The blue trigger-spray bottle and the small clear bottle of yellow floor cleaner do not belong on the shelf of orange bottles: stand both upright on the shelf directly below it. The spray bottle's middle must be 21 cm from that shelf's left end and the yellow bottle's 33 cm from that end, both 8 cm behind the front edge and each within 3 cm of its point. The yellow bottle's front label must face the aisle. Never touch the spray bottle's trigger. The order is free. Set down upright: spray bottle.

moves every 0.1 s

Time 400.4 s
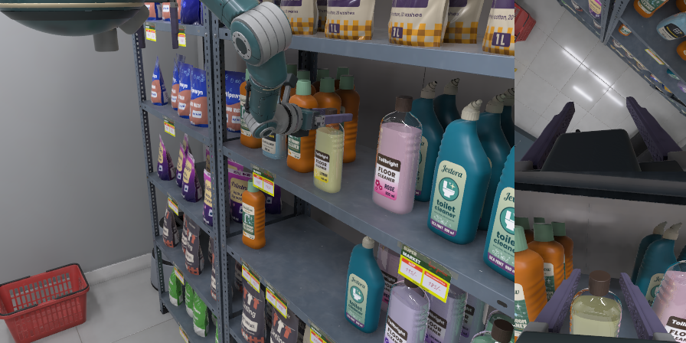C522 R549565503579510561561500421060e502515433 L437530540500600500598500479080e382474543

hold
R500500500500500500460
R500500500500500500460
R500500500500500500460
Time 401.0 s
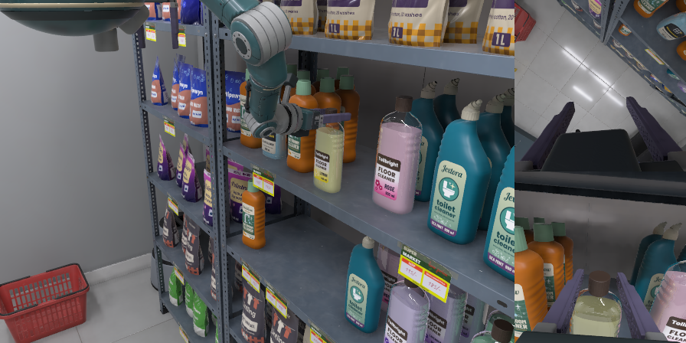C522 R549565503579510561561500421050e502515433 L437530540500600500598500479080e382474543

R500500500500500500460
R500500500500500500460
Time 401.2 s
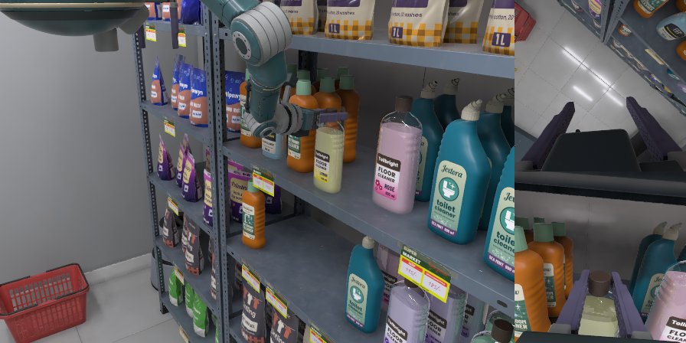C522 R549565503579510561561500421032e502515433 L437530540500600500598500479080e382474543

hold
hold
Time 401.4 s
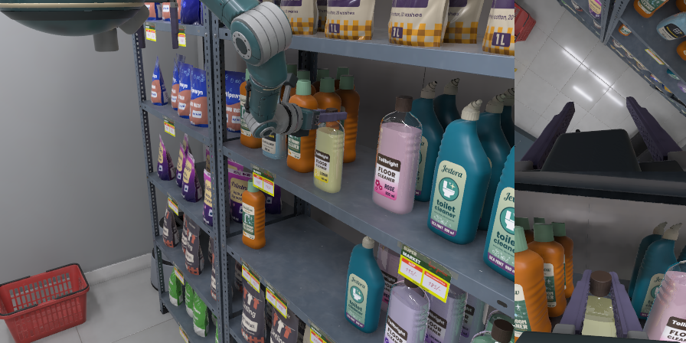C522 R549565503579510561561500421026e502515433 L437530540500600500598500479080e382474543

hold
R500498500
R500494500
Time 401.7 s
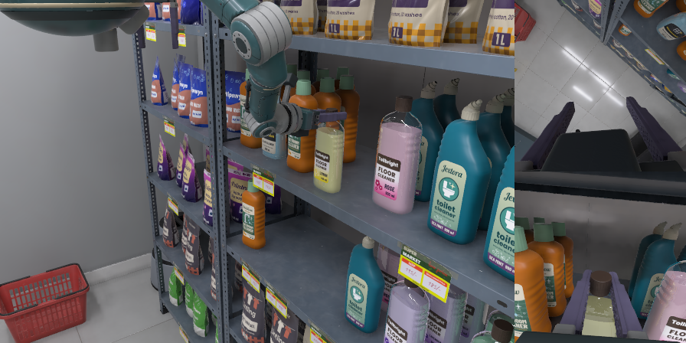C522 R549565503579510561561500421026e502515433 L437531540500600500598500479080e382474543

R500491500
R501489501
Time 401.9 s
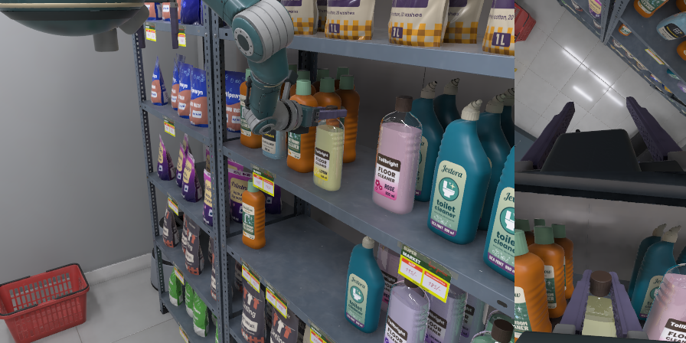C522 R549563503579511561561500421026e502513433 L437530540500600500598500479080e382474543

R501491500
hold
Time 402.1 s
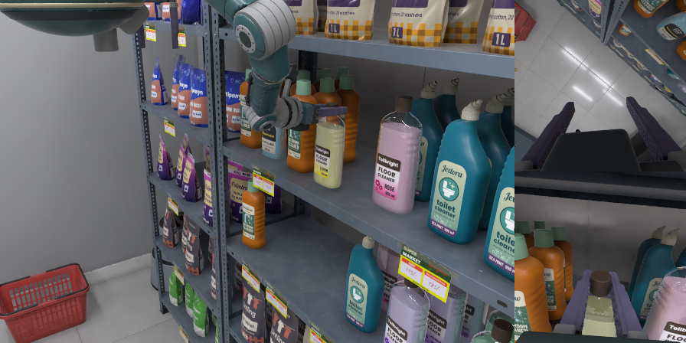C522 R549562503579510561561500421026e503512432 L437530540500600500598500479080e382474543

hold
R500499501
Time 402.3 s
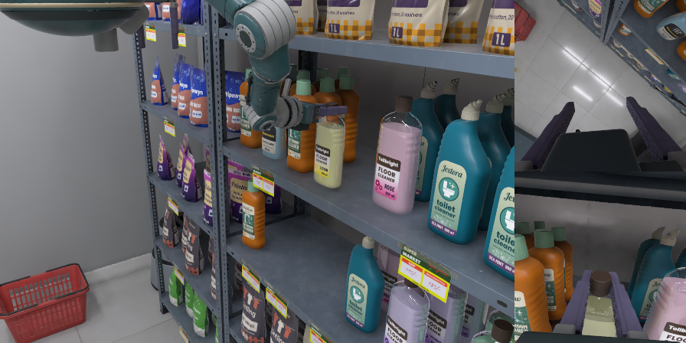C522 R549562503579510561561500421026e503512432 L437530540500600500598500479080e382474543

hold
R499499500
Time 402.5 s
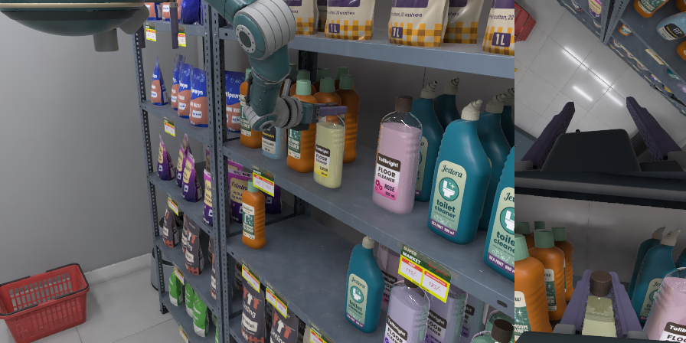C522 R549562503579510561561500421026e503512432 L437530540500600500598500479080e382474543

R495499495
R489499491
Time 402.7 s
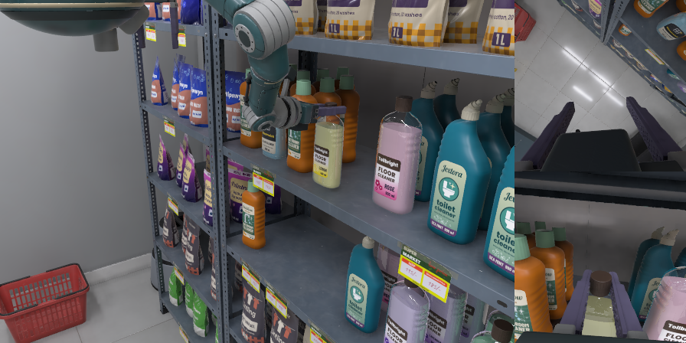C522 R548562502579510561561500421026e503512432 L437530540500600500598500479080e382474543

R483499486
R479499484
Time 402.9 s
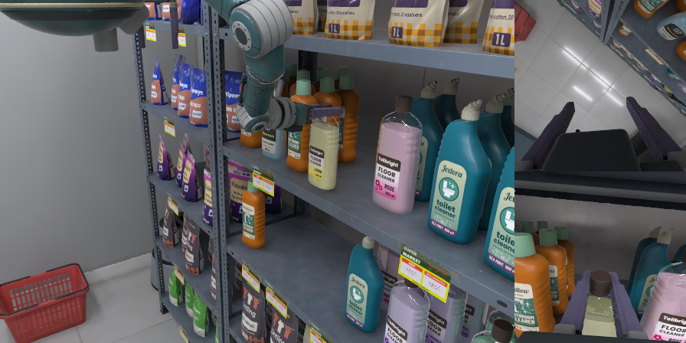C522 R544562499579510561561500421026e502511430 L437530540500600500598500479080e382474543

R476499481
R474499480
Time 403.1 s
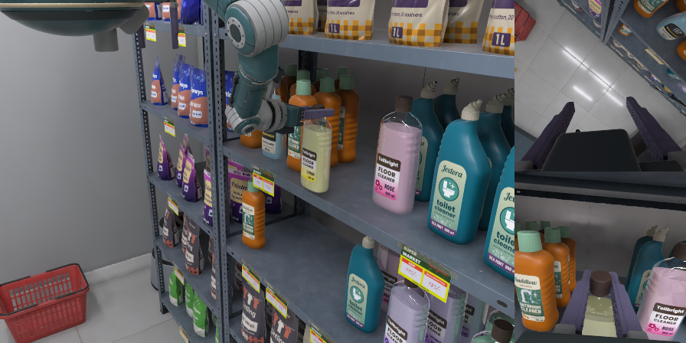C522 R540562496579510561561500421026e500511428 L437530540500600500598500479080e382474543

R474499480
R475500480
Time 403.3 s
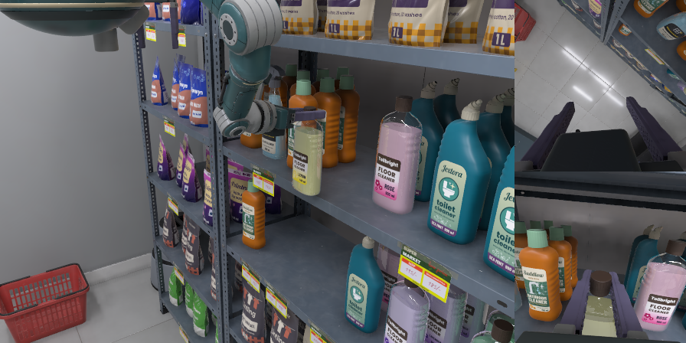C522 R534562491579510561561500421026e497510425 L437530540500600500598500479080e382474543

R478499483
R481500485
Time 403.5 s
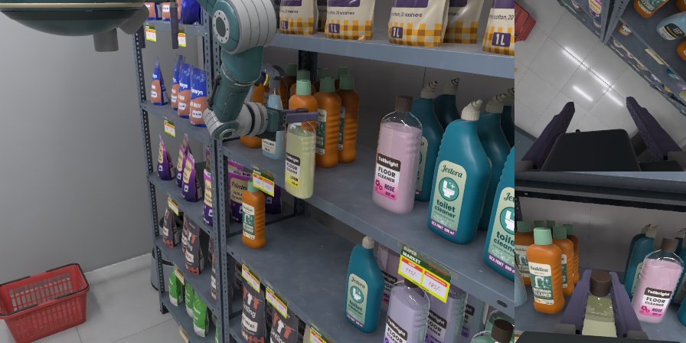C522 R529562488579510561561500421026e495510423 L437530540500600500598500479080e382474543

R489499492
hold
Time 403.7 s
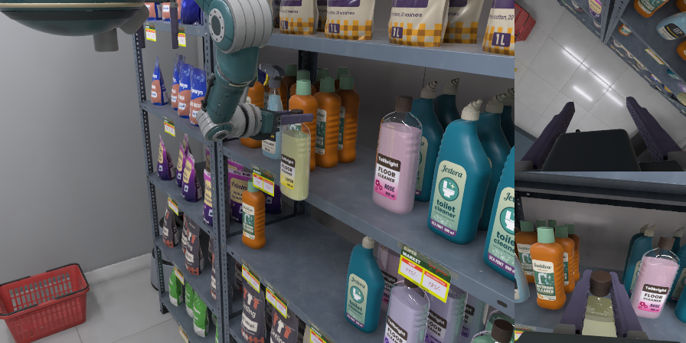C522 R527562486579510561561500421026e494510422 L437530540500600500598500479080e382474543

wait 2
R500499500
hold
R500498500
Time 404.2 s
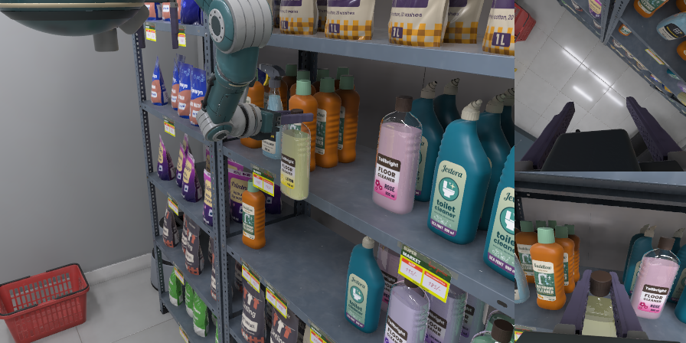C522 R527562486579510561561500421026e494510422 L437530540500600500598500479080e382474543

hold
R501499500
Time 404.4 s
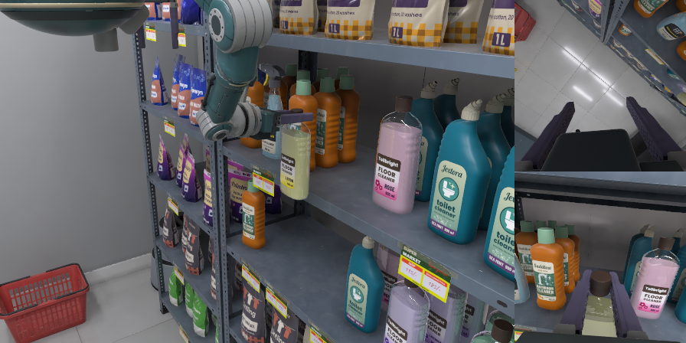C522 R527562486579510561561500421026e494510422 L437530540500600500598500479080e382474543

hold
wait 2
R500500500e503500502 L500501500
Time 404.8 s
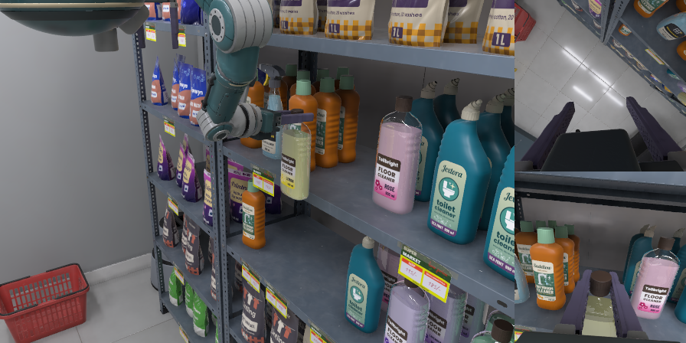C522 R527562486579510561561500421026e494510422 L437530540500600500598500479080e382474543

R500503500e504503502 L500504500e500504500
R500507500e502507501 L500508500e500509500
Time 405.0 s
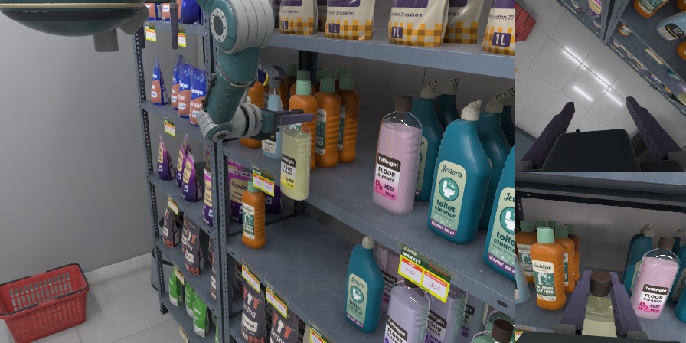C522 R527562486579510561561500421026e495510422 L437531540500600500598500479080e382475543

R500512500e500512499 L500513500e500513500
R500516500e500517499 L500517500e500517500
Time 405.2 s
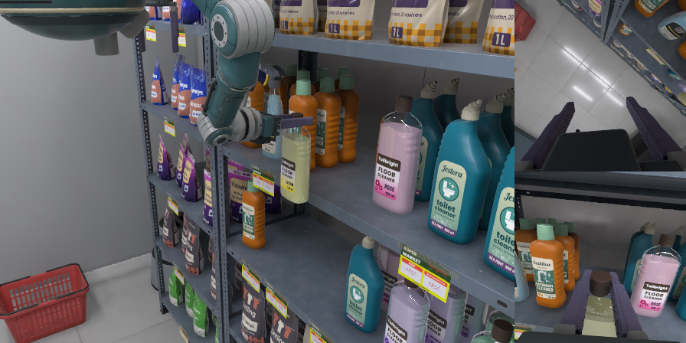C522 R527565486579510561561500421026e494513422 L437534540500600500598500479080e382478544

R500521500e501521500 L500522500e500521500
R500525500e500524501 L500525500e500524500
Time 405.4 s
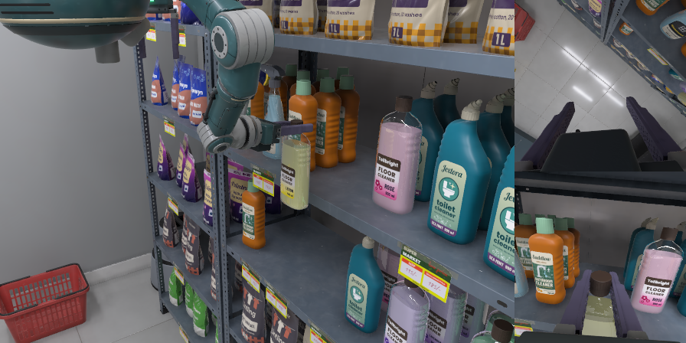C522 R527568486579510561561500421026e494517422 L437537540500600500598500479080e382482543

R500526500e498525501 L500527500e500525500
R500524500e498524500 L500525500e500524500
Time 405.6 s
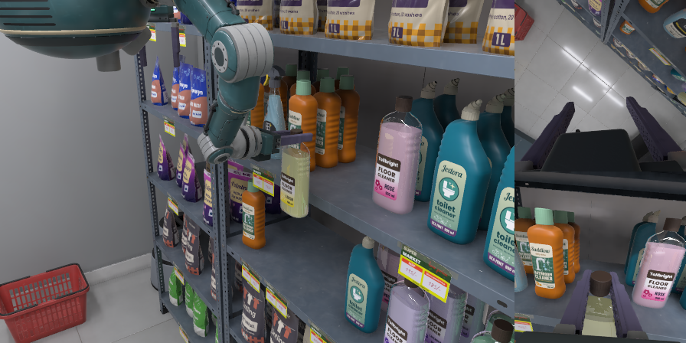C522 R527575486579510561561500421026e494522423 L437543540500600500598500479080e382487544

R500523500e499522500 L500524500e500523500
R501520500e501520500 L501521500e500521500
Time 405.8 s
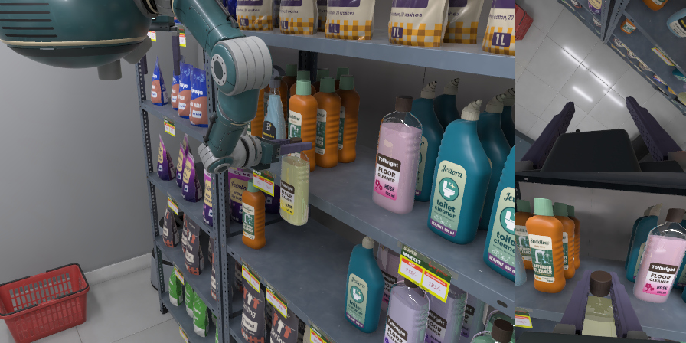C522 R527579486579510561561500421026e494527422 L437548540500600500598500479080e382491544

R501521500e501521500 L501521500e500521500
R501521500e501521499 L501521500e500522500
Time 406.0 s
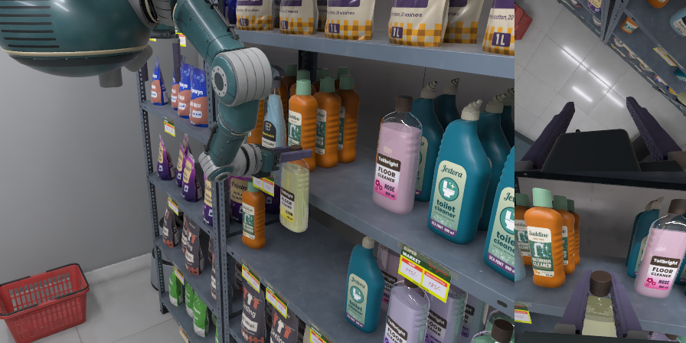C522 R527584486579510561561500421026e494531423 L437553540500600500598500479080e382496544

R500522500e500523500 L500523500e500523500
R500521500e500522499 L500522500e500523500
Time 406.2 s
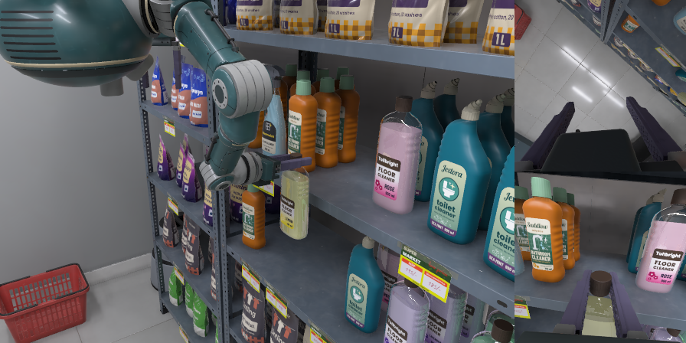C522 R527588486579510561561500421026e494536423 L437557540500600500598500479080e382500544

R500522500e500522500 L500523500e500523500
R500521500e500521500 L500522501e500522500
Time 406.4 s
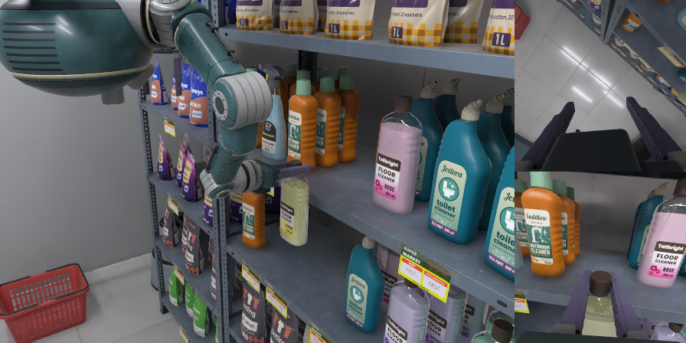C522 R527593486579510561561500421026e494540422 L437562540500600500598500479080e382505544

R500520500e500520500 L500521500e500521500
R500519500e500520500 L500520500e500520500
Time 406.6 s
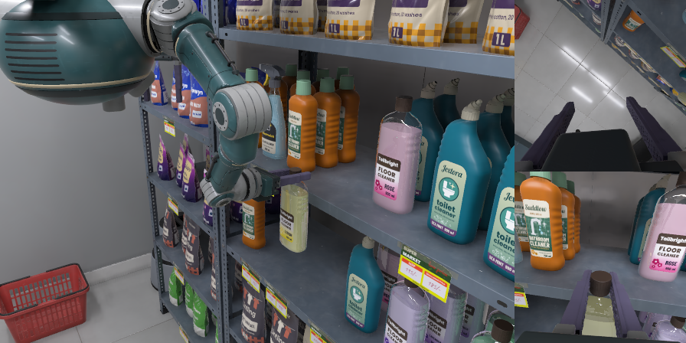C522 R527597486579510561561500421026e494545423 L437566540500600500598500479080e382509544

R500520500e500520500 L500521500e500521500
R500518500e501519499 L500519500e500519500
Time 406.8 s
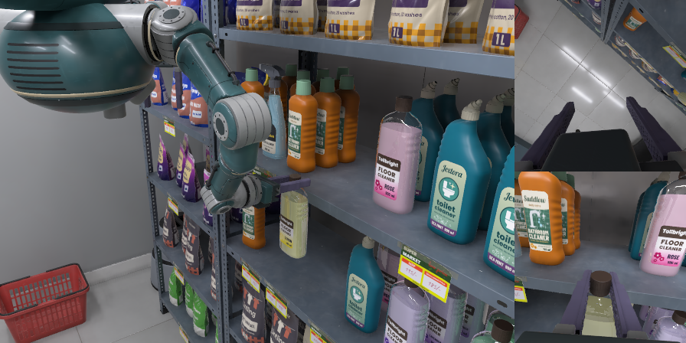C522 R527601486579510561561500421026e494549423 L437570540500600500598500479080e382513544

R501519500e501520499 L500520500e500521500
R501521500e501521500 L500522500e500522500
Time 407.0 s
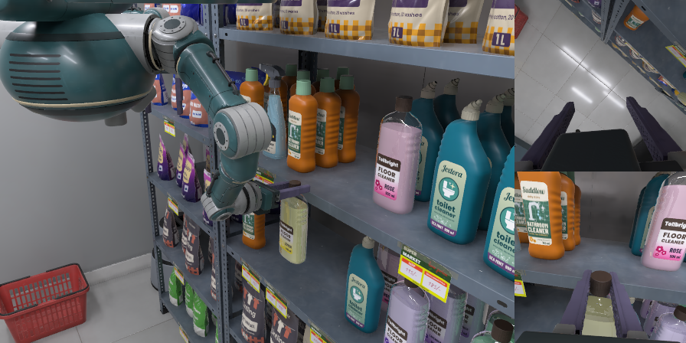C522 R527605486579510561561500421026e494553422 L437574540500600500598500479080e382517544

R500521500e500521500 L500522500e500522500
R500521500e500521500 L501521500e500521500
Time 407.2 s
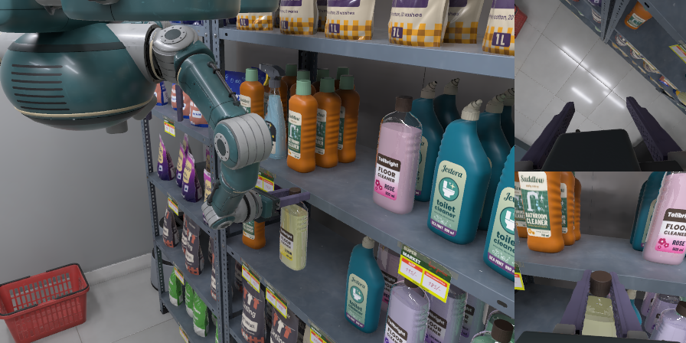C522 R527610486579510561561500421026e494557423 L437579540500600500598500479080e382522544

R500521500e500521500 L501521500e500521500
R500519500e501520499 L500520500e500521500
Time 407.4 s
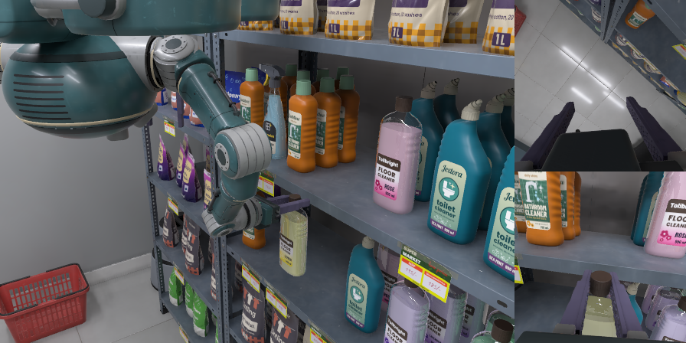C522 R527614486579510561561500421026e494562423 L437583540500600500598500479080e382526544

R500521500e501521499 L500522500e500522500
R501522500e501522499 L500522500e500523500
